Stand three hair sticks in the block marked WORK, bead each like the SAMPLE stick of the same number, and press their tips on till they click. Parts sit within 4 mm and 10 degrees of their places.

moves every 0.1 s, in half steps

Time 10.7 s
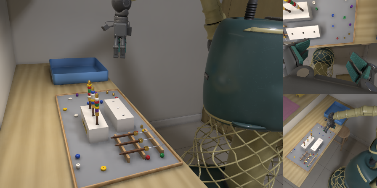C522 R478558513500600500497500600112e561434570

hold
B500500504
B500500515
B500500530
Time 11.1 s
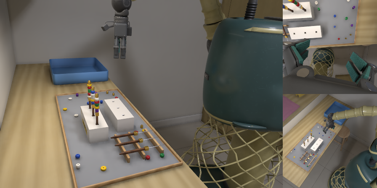C522 R479558508500600500494500600112e560434569

R499500496 B500500544
B500500556
R501500496 B500500565
B500500570
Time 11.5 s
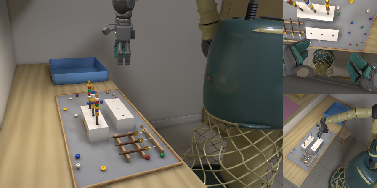C522 R484558480500600500477500597112e553434556

B500500572
B500500571
B500500566
B500500558
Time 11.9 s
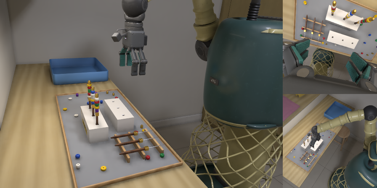C522 R494558453500600500459500591112e549434538

B500500547
B500500534
B500500518
R499500504
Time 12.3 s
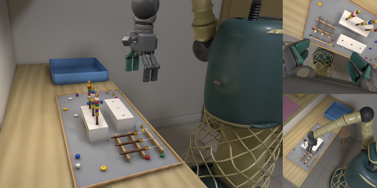C522 R502558438500600500450499587112e548434528

hold
hold
hold
hold
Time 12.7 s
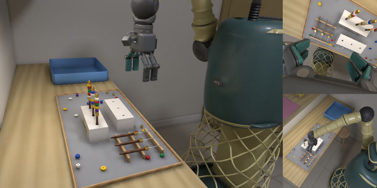C522 R502558439500600500450500587112e547434529

hold
R501502502e493502504
R503506503501500502500e481504512
R503508505503500505500e468508521
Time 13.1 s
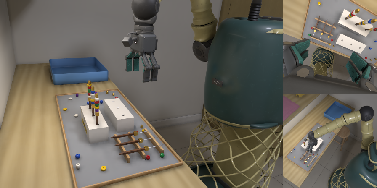C522 R502559439499600501450499587112e546435530

R505510505502500507500e458512526
R503510503499500510500e450514535
R502506500497502512500e444516539
R501502496495502513500e442520541
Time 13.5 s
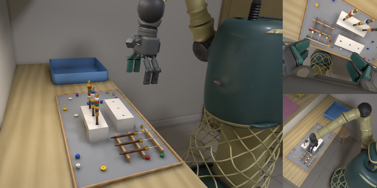C522 R503561440491600500451495587112e535438537

R498498491492500515500e444522541
R497494489490502514500e448524540
R496490491489502512500e455522538
R496490491489502510500e463518530
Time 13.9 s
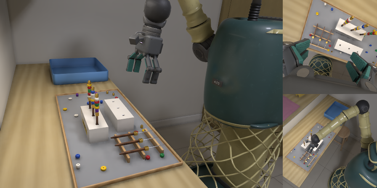C522 R502559438481598493452497588112e524442545

R498492491492502506500e474512522
R500496494495500503500e486508513
R500498498498500501500e495502505
R500498500e500500502
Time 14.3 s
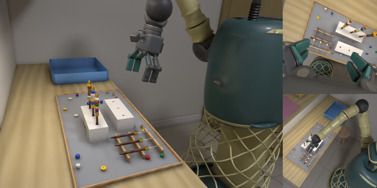C522 R502558437479597490453499588112e521444548

hold
hold
R500506500500500502460
R502516500497500505460
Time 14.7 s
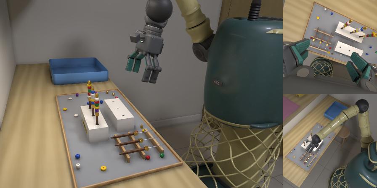C522 R502559437479597490453499588112e521444548

R502538499492502515460
R502558499490504524500e557472448
R504572499486504530500e555480438
R504578501486504531460e545492429
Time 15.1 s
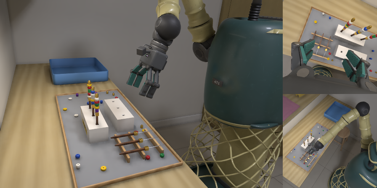C522 R502572437461591482455498590081e530440539

R501578502484504531460e554494411
R502574500484504529460e569496394
R506572500487504528468e555512392
R506574500487504528500e513536402
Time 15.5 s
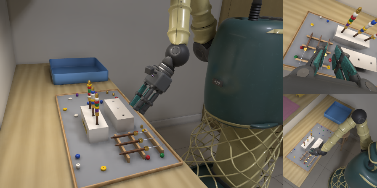C522 R503588437443578475459499591024e541441518

R502576500487504526500e477552414
R502566500489502518500e467552436
R504548499
R504528499
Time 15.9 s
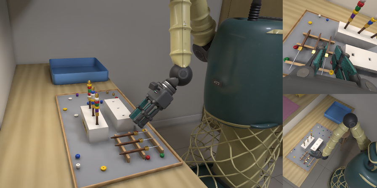C522 R503601437435571472460500592024e536450504

R502514500
R500508500e484508500
R500506500e473510508
Re480508507
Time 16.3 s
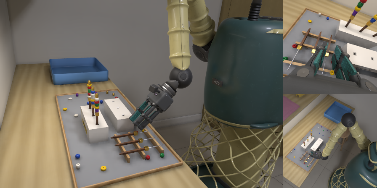C522 R503603437435571472460500592024e532453504

hold
hold
hold
hold
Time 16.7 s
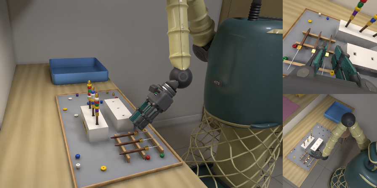C522 R503603437435571471460500592024e531453504

R498504500
R497512495
R494522492
R490528489
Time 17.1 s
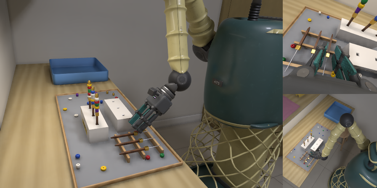C522 R502606436435571472460500592024e529456502

R492528492
R495524495
R498516500
R500510500
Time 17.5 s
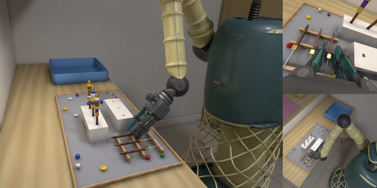C522 R501611435435571472460500592024e526460499

hold
hold
R500500500500500500476
hold
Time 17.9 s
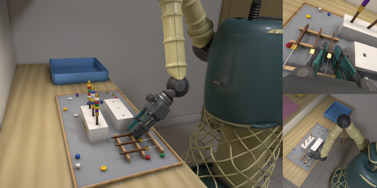C522 R501611435435571472460500592014e525460499

hold
hold
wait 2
R500492500
R500478500
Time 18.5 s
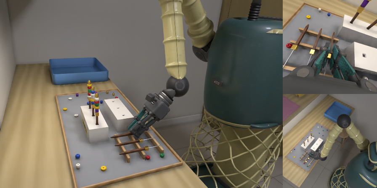C522 R501610435435571471460500592011e526460499

R499452504
R498432508502498499500e542444544
R491430520518488494500e558432554
R483444533532478488500e572432549
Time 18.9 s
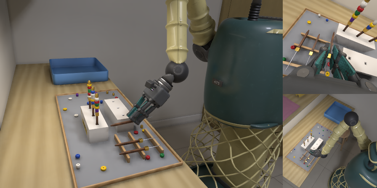C522 R500597438439575474454493589011e534449508

R481462532535474484500e592442521
R485474527530476487500e587458500
R488478524528480489500e555474504
R486480523527480490500e491488535
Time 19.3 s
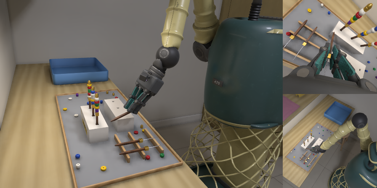C522 R496591444450585482439480576011e549440511

R483482527530478489500e435500568
R484484531532478488500
R486484531533478486500
R486480531535474486500
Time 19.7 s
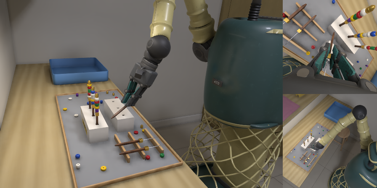C522 R493587450460592495425470559011e534441527

R479476540543468484500
R475472547551464480500
R475474549553460478500e429538542
R474478551555460479500e444536519
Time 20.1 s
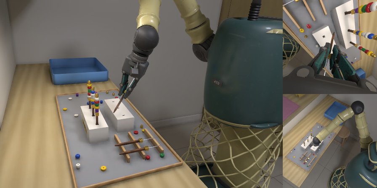C522 R488581460472594519408468524011e518448540

R473480551557458479500
R473482549557458479500
R475486547557460479500
R476490545556460481500e485524461
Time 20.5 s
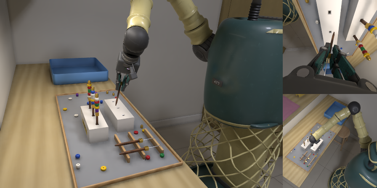C522 R483578471476585548403482484011e511453538

R475494543554460483500
R475496543547466485500
R475498541531478491500
R478498538516490496500
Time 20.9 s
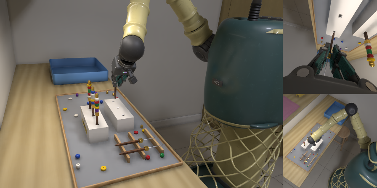C522 R477577480472572564408499461011e509457532

R485500525506496500500e492502515
R493500513
R497502503
R500502500
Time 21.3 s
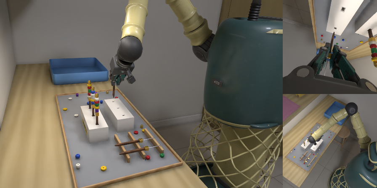C522 R476578482472571565408500460011e508457534

hold
hold
R500500502
R500498500
hold
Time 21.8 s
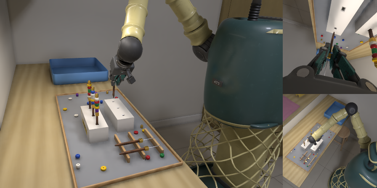C522 R476578483472571565408500460011e508457534

hold
R500504500
R500508500
R498516500
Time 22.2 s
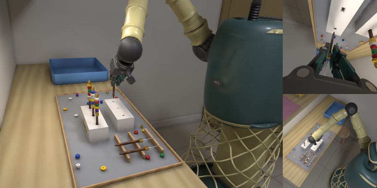C522 R476579483472571565408500460011e508457533

R499520498
R499524498
R500526498498498500500
R500534500e484518492
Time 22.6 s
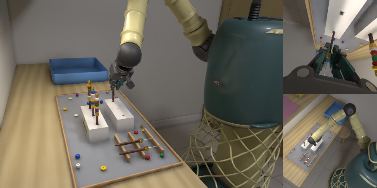C522 R475584482472571565408500460011e506460531

R500538500e483522487
R500540500e486522484
R500538500e488520482
R500530500e489516485
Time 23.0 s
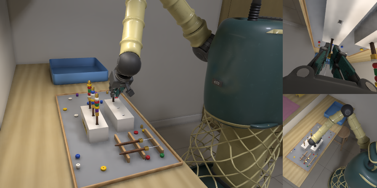C522 R475592482472571564408500460011e503464528

R502520500e492512490
R502514500e495508495
R500508500e497506497
R500502500
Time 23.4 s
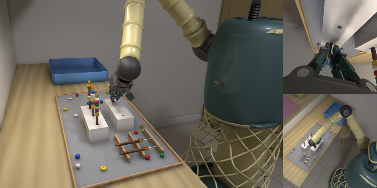C522 R475595482471571564409500460011e502466526

hold
hold
R500500500500500500513
hold
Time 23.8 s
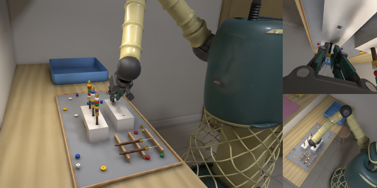C522 R475596482471571564409500460023e502466526

hold
hold
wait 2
R503494495
R507486487
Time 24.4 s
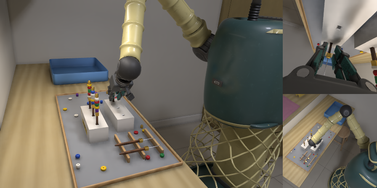C522 R476595482471571564409500460024e502466526

R514470469
R523458452498504501500e520486485
R528470445479516509500e516484500
R530494446461530517500e510482519
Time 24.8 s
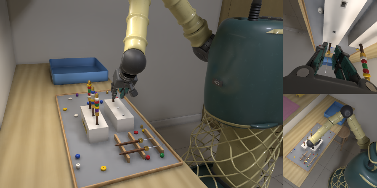C522 R481589472473576559406492468024e506463525

R530508448449538520500
R532514448446540519500
R533516444445542521500
R533516444445542521500e521476516
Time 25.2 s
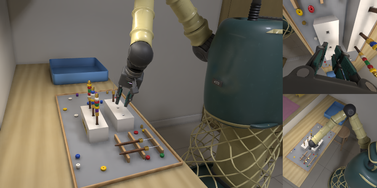C522 R487592460474590534404471504024e509458528

R532516446443540521500e527474509
R530516446443540521500e543466494
R532514446445540521500e560462474
R532512448447540520500e579458456
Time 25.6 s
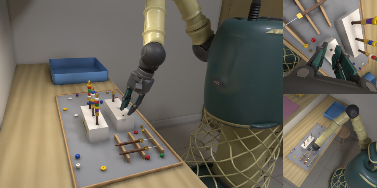C522 R494595449465594506417466544024e518452526

R526512455452534517500e592460441
R522510462459528514500e600466433
R521508466461526515500e608474425
R519506468465526514500e585486435
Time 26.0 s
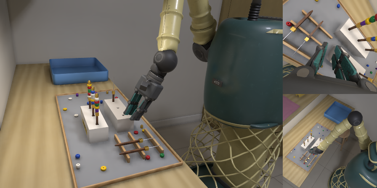C522 R499597440454588487433475570024e539445511

R520508470468524512500e535502461
R518510471468522510500e481516487
R518512470466524512500e435532504
R522510462461528515500e411550502
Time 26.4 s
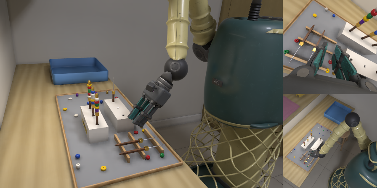C522 R503599434443579476449489586024e538448506

R525512457461528515500e438550478
R525512457475518510500e479536460
R524510463
R516506477498502501500
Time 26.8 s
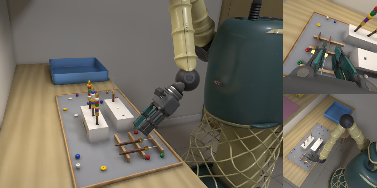C522 R508601425436571472459499591024e531456500

R507504489
hold
R500502498
hold
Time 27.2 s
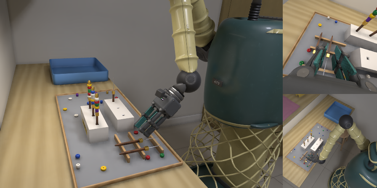C522 R508602424436571472460500592024e531456499

hold
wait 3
R498506500
R496514499
R492524498
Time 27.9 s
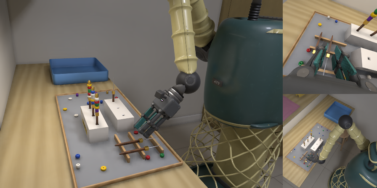C522 R508603424436571472460500592024e530458498

R488532497500500502500
R490532498
R494528499
R498518500e478518496
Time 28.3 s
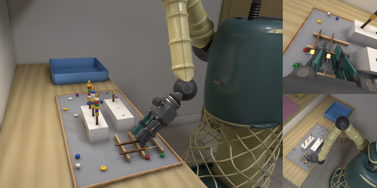C522 R506610424435570471460500592024e527463494

R500510500e471518507
hold
hold
hold
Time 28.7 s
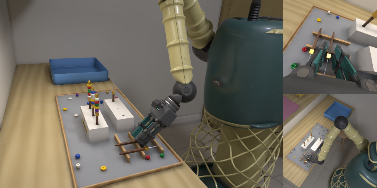C522 R506611423435570471460500592024e524465495

R500500500500500500476
hold
hold
hold
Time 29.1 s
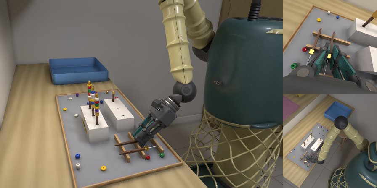C522 R506611423435570471460500592011e523465495

hold
hold
R500492500
R500484502502500499500
R496468507507494496500
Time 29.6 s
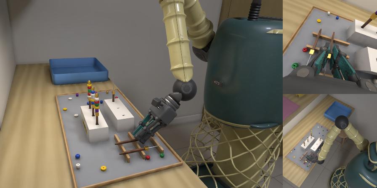C522 R506609424436571472459499591011e524464496

R492454515514488493500
R490454524525482490500e538442545
R486462530534476488500e551442536
R485468527537472485500
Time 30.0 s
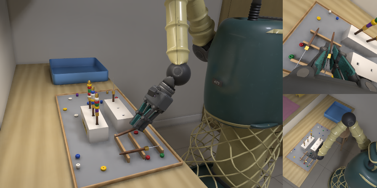C522 R503600429445581478445485582011e531453505

R485470527537474485500
R484472529535474486500
R484470531535474486500
R483468533539472485500e428516572
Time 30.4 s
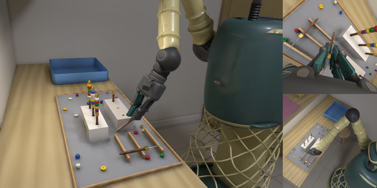C522 R499593435457590491428472564011e528449516

R483468535542468482500e420526570
R479466540546466481500e431528559
R478460544551464480500e456520536
R478460544553462480500
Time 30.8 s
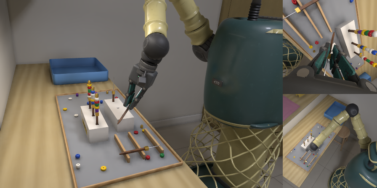C522 R495585444470594513411467532011e515453529

R476462545553462480500
R476472545554462481500
R476480544554462481500
R480488538554462481500e481530470
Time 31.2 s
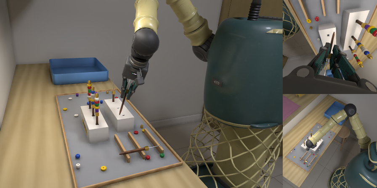C522 R490579454475588540403476493011e510457529

R480490538553462480500
R478496538550464482500
R478498536545466485500
R481500534534476490500
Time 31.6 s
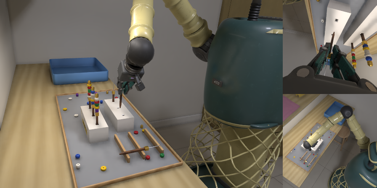C522 R485578461473574561407496463011e507463523

R481500534517488496500e491506504
R485500527509494498500
R492500516
hold
